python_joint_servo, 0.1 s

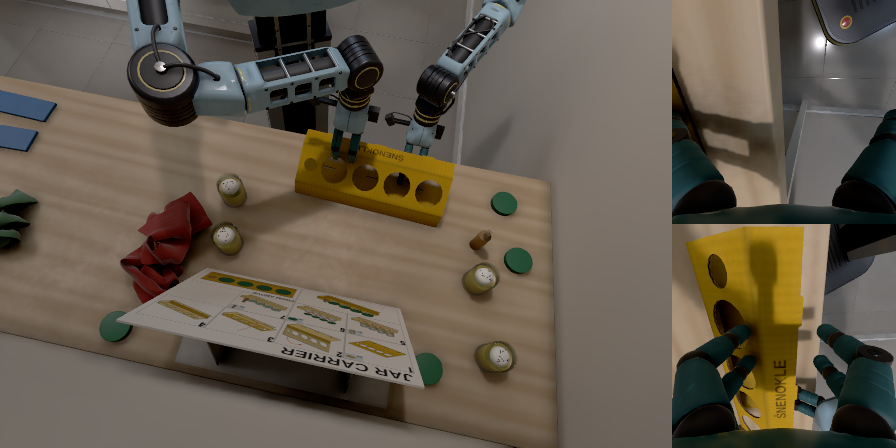R joints 76 11 -97 107 -106 85 128, 320 41 954, 0 -1 -100, -87 50 -1, 64, tips 19 -40 131, 19 40 131, -19 40 131, -19 -39 131. L joints 12 63 -56 124 36 -63 29, 336 213 831, 21 -12 -97, -84 48 -24, 112, tips 19 95 113, 19 -96 111, -19 -96 111, -19 95 113. Torso joints 792. Base. Camera 780 -145 1648, -36 14 -92, 27 96 4
right.servo_j([1.327, 0.193, -1.701, 1.876, -1.857, 1.486, 2.233])
right.gripper.move(0.064)
right.move_thumb(0.019, -0.040, 0.131)
right.move_index(0.019, 0.040, 0.131)
right.move_middle(-0.019, 0.040, 0.131)
right.move_ring(-0.019, -0.039, 0.131)
left.servo_j([0.205, 1.100, -0.971, 2.165, 0.629, -1.099, 0.514])
left.gripper.move(0.112)
left.move_thumb(0.019, 0.095, 0.113)
left.move_index(0.019, -0.096, 0.111)
left.move_middle(-0.019, -0.096, 0.111)
left.move_ring(-0.019, 0.095, 0.113)
torso.move(0.792)
base.move(0.000, 0.000, 0.000)

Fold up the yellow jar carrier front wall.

right.servo_j([1.292, 0.258, -1.632, 1.837, -1.736, 1.442, 2.104])
right.gripper.move(0.063)
right.move_index(0.019, 0.039, 0.131)
right.move_ring(-0.019, -0.035, 0.131)
left.servo_j([0.240, 1.049, -0.985, 2.113, 0.670, -1.177, 0.478])
left.move_index(0.019, -0.088, 0.118)
left.move_middle(-0.019, -0.088, 0.118)
left.move_ring(-0.019, 0.094, 0.112)
torso.move(0.791)
base.move(0.000, 0.000, 0.001)
